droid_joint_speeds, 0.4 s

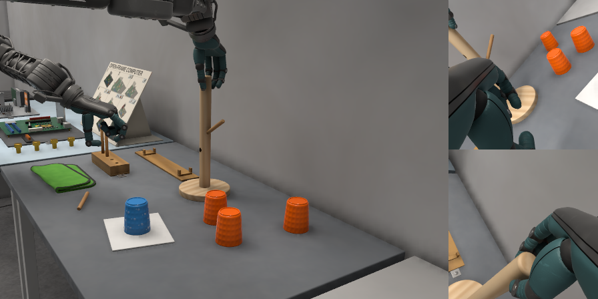R joints 86 34 -89 85 73 -52 23, 650 -80 1097, 0 1 -100, 84 55 1, 21, tips 15 29 124, 22 67 125, 5 63 124, -12 62 121. L joints 48 42 -87 124 6 -55 63, 415 -4 949, 20 -15 -97, -78 57 -25, 20, tips 16 -21 107, 17 -69 107, 6 -44 74, -10 -40 66. Torso joints 453. Base. Camera 7 -1094 1262, 55 79 -27, 82 -56 2

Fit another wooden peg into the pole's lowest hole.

[0.00, 0.00, 0.00, 0.00, 0.00, 0.00, 0.00, 0.94, 0.000, 0.000, 0.000, 0.000, 0.000, 0.000, 0.000, 0.000, 0.000, 0.000, 0.000, 0.000, -0.08, 0.05, -0.12, 0.11, 0.21, -0.42, 0.08, 0.81, 0.002, -0.009, 0.001, 0.000, 0.001, 0.000, 0.000, 0.000, 0.000, -0.001, 0.000, 0.003, -0.003, 0.000, 0.000, 0.000]
